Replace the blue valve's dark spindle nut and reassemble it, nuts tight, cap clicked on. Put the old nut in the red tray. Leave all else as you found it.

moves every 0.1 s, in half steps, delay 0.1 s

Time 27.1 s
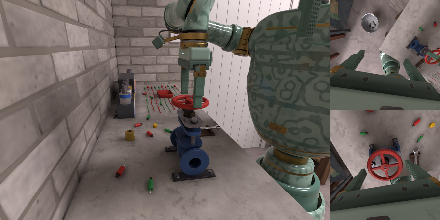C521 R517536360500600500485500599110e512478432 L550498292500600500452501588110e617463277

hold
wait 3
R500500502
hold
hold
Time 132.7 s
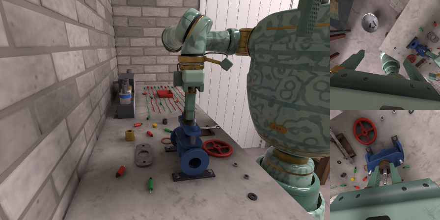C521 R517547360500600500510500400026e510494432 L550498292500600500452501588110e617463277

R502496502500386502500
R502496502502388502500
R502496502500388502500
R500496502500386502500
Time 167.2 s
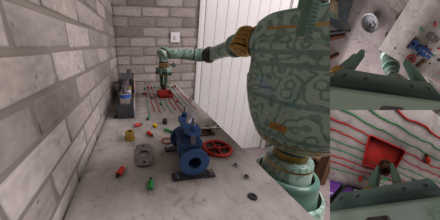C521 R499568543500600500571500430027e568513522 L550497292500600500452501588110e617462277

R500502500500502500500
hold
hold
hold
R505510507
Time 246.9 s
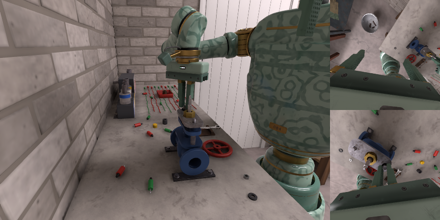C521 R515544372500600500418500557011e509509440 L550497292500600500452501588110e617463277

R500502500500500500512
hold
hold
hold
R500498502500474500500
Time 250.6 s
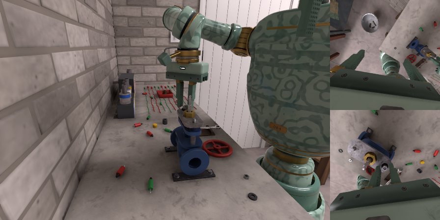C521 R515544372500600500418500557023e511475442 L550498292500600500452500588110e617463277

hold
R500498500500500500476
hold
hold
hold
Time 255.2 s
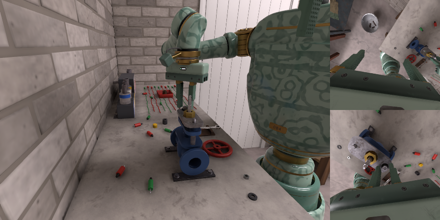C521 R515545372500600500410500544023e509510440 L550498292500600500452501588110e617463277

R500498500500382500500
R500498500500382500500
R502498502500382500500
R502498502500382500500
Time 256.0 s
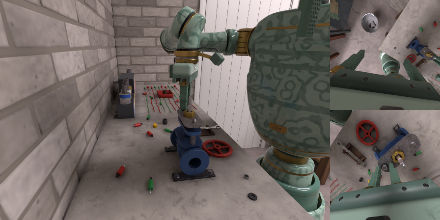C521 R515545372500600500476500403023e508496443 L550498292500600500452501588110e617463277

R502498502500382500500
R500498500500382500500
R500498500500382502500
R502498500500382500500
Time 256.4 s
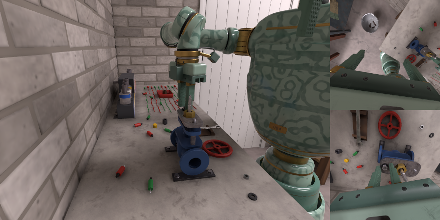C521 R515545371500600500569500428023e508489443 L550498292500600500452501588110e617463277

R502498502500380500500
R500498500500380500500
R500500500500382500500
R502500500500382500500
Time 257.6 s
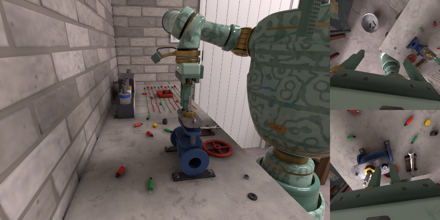C521 R515545371500600500469500595023e511477443 L550498292500600500452501588110e617463277

R502500500500382500500
R502500502500408500500
R500498502500456500500
R500498500500488500500
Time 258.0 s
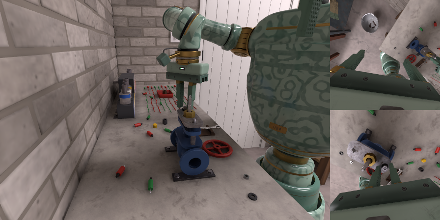C521 R515545372500600500419500559023e511475443 L550498292500600500452501588110e617463277

hold
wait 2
R502498502500500500476
hold
hold
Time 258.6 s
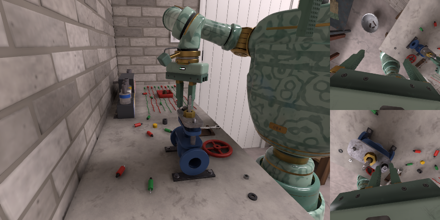C521 R515545371500600500418500557012e511475443 L550498292500600500452500588110e617463277

R500500500
R500500500500526500500
R500500500500572500500
R500500500500602500500
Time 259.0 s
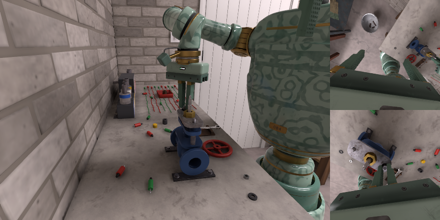C521 R515545371500600500422500563011e511475443 L550497292500600500452501588110e617463277

R500500500500612500500
R500500500500614500500
R500500500500614500500e494522503
R500500500500612500500
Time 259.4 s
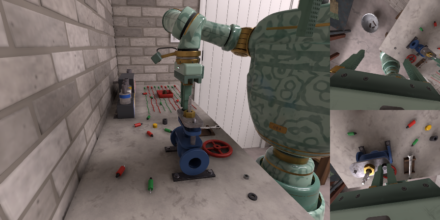C521 R515545371500600500492500600011e510478443 L550498292500600500452501588110e617463277

R500500500498612500500
R500500500498614500500
R500500500498614500500
R500500500498614500500
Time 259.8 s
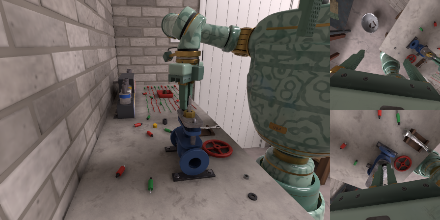C521 R515545372500600500570500572011e510482443 L550498292500600500452500588110e617463277

R500500500498612500500
R500500500498612500500
R500500500498614500500
R500500500500614500500
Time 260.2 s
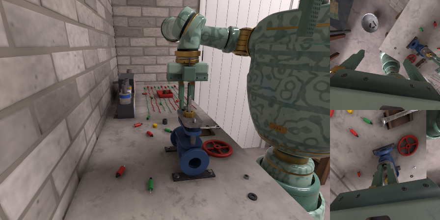C521 R515545372500600500600500495011e509485443 L550498292500600500452500588110e617463277

R500500500500612500500
R500500500500612500500
R500500500500614500500e498528500
R500500500500614502500
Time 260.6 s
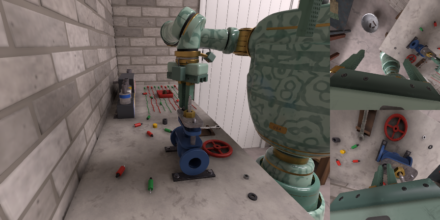C521 R515545372501600500562500421011e508490443 L550498292500600500452500588110e617463277

R500500500500614502500
R500500500498612500500
R500500500498612500500
R500500500498614500500
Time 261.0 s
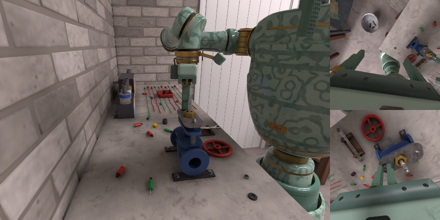C521 R515545372500600500481500402011e508495443 L550498292500600500452500588110e617463277

R500500500500614500500
R500500500500612500500
R500500500498612500500
R500500500498612500500e503536493
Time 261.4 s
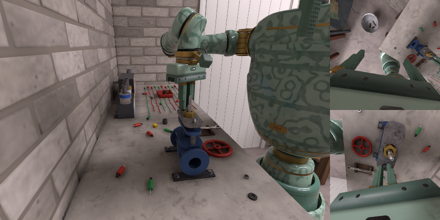C521 R515545372500600500409500460011e508502442 L550498292500600500452500588110e617463277

R500500500498614500500
R500500500498612500500
R500500500498606500500e507538491
R500500500498586500500
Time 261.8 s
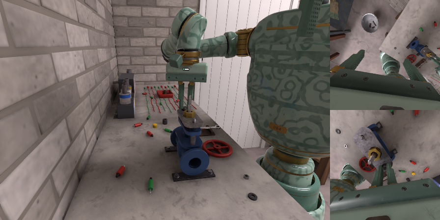C521 R515545372500600500405500532011e509508441 L550498292500600500452500588110e617463277

R500500500498548500500
hold
hold
hold
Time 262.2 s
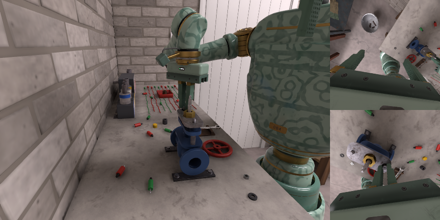C521 R515545372500600500425500566012e510514439 L550498292500600500452500588110e617463277

R500500500500502500500
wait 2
R500500500500502500511
hold
R500500500
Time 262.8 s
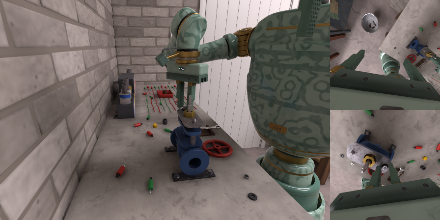C521 R515545372500600500426500567023e511515439 L550498292500600500452501588110e617463277

hold
R502494500
R502484500
R502468500500496500500
R505446495500488502500
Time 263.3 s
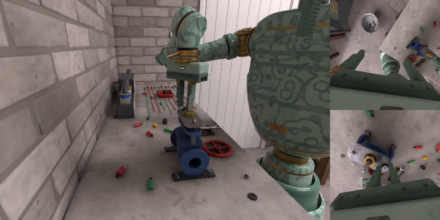C521 R515544371500600500426500567023e510514439 L550498292500600500452501588110e617463277

R514434486500476502500e493430483
R529436467500458500500e497428468
R543452449500444500500
R556478431502434500500
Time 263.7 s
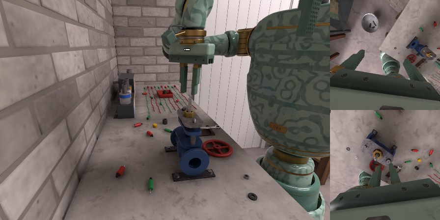C521 R519530366500600500412500547023e510499431 L550498292500600500452501588110e617463277

R565496419502430500500
R568512417500428500500
R567526419498428500500
R563540422498428500500
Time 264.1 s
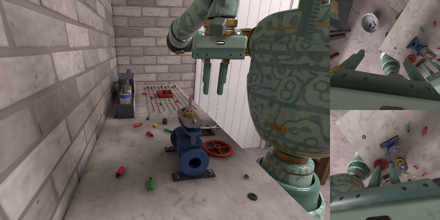C521 R531530351500600501400500502023e514495417 L550498292500600500452501588110e617463277

R558554427500428500500
R551570434500426500500
R544582445498426498500
R536592456498428498500
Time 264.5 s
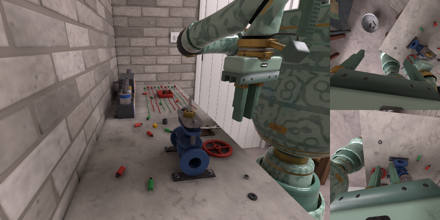C521 R545543334500600501418500443023e524500400 L550498292500600500452501588110e617463277

R527600468498430500500
R519606477498434500500
R512602484498442500500
R507592491500458500500e520556497
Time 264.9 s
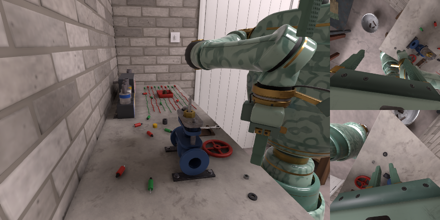C521 R551562328500600500451500413023e528508396 L550498292500600500452501588110e617463277

R502576498500476500500e514548502
R502552500498490500500
R500528500
hold
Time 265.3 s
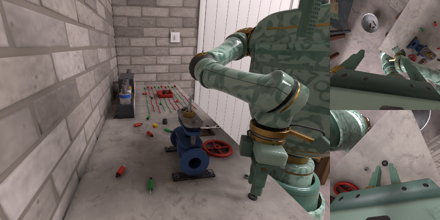C521 R552578326500600500471500404023e532517395 L550498292500600500452500588110e617463277

R500502502500500500500
hold
hold
hold
R500498500500500500509
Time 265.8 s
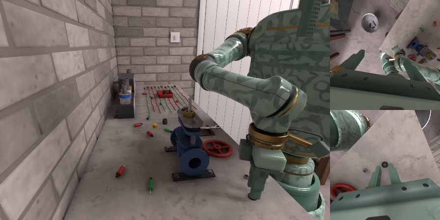C521 R551580326500600500471500404023e532518396 L550498292500600500452500588110e617463277

hold
hold
hold
R502502500
R502510500
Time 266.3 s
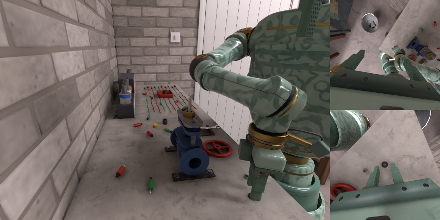C521 R551580326500600500471500404032e532518396 L550498292500600500452500588110e617463277

R502516502
R502518502
R500514500
R500506500
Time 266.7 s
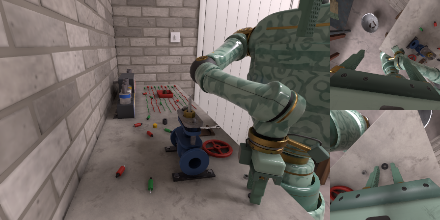C521 R552584326500600500471500404032e533520395 L550498292500600500452500588110e617463277

hold
hold
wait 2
R500500502500500500477
hold
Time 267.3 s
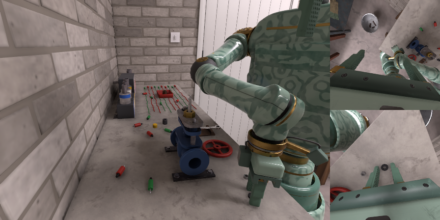C521 R552584326500600500471500404029e533520396 L550498292500600500452500588110e617463277

hold
R502500500
R502494500
R502484500
R500466502500496500500
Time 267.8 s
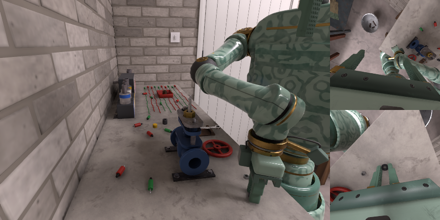C521 R552583326500600500471500404018e533520395 L550498292500600500452500588110e617463277

R500444502500484500500
R496420503500464500500
R493402507502438500500
R488394512502418500500
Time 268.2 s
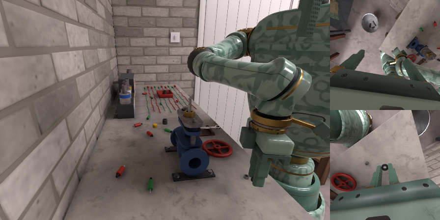C521 R551569327500600500491500400018e530512396 L550498292500600500452500588110e617463277

R482394517502406500500
R473396522502400500500
R460402530502398500500
R447414540502398500500
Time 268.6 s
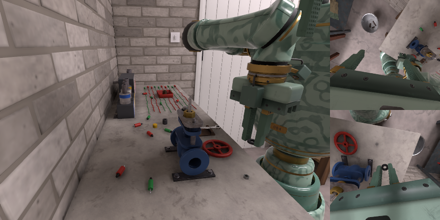C521 R546546330500600500559500419018e525493399 L550498292500600500452500588110e617463277

R435430548502398500500e472446557
R426450556502402500500
R418470559500410500500
R423490554500424500500
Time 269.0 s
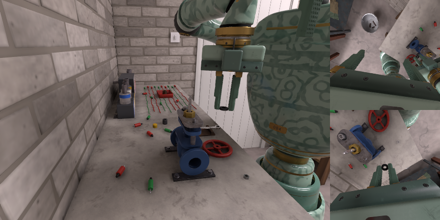C521 R530533341500600500598500480018e519480410 L550498292500600500452500588110e617463277

R440510544502448500500
R462522528502470500500
R482526513
R497522505
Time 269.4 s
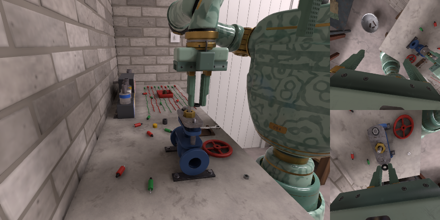C521 R519536349500600500599499514018e515480421 L550498292500600500452500588110e617463277

R502512500
hold
hold
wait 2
R500512500
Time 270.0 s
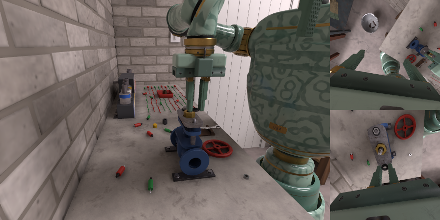C521 R519538349500600500599500514018e514481421 L550498292500600500452500588110e617463277

R500526500
R500530500
R500524500
R500514502
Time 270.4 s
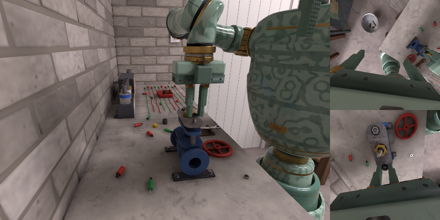C521 R519543349500600500599500514018e514484421 L550498292500600500452501588110e617463277

hold
hold
R502498500500498500500
hold
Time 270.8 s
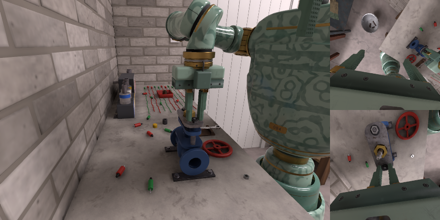C521 R519545349500600500599500514018e514485421 L550498292500600500452500588110e617463277

hold
hold
R500506500
R500514500
hold
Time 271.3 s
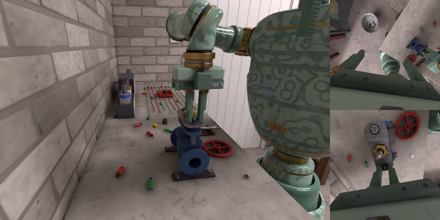C521 R519546349500600500599500515018e514485421 L550498292500600500452500588110e617463277

hold
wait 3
R502502502500500500514
hold
hold
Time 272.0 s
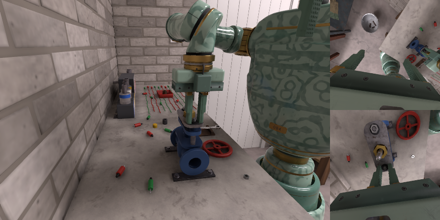C521 R519546349500600500599500515018e514485421 L550498292500600500452500588110e617463277

hold
R500494500
R500482500
R512474498500494500500
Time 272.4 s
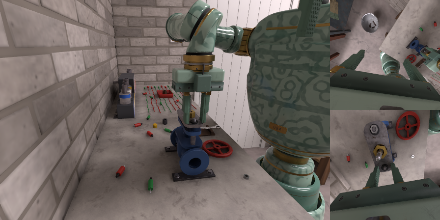C521 R519545349500600500599500515032e514485421 L550498292500600500452501588110e617463277

R530472496500486500500
R555478490500470500500
R581494486500450500500
R594514482500436500500
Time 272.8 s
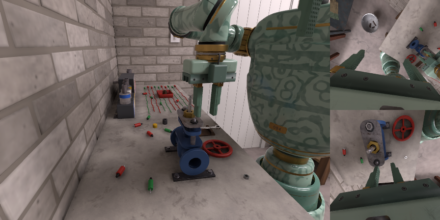C521 R527541347500600500595500531032e515482419 L550498292500600500452501588110e617463277

R596532481500426500500
R589552485500422500500
R575572487500422500500
R557588489500424500500
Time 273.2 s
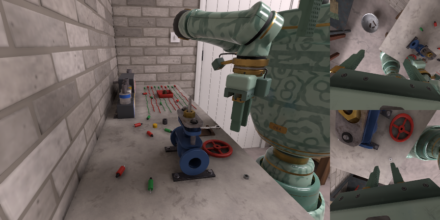C521 R547550344500600500564500577032e519484411 L550498292500600500452501588110e617463277

R539598492500430500500
R524596496500442500500
R512586498500458498500
R506566499500476498500e505546493
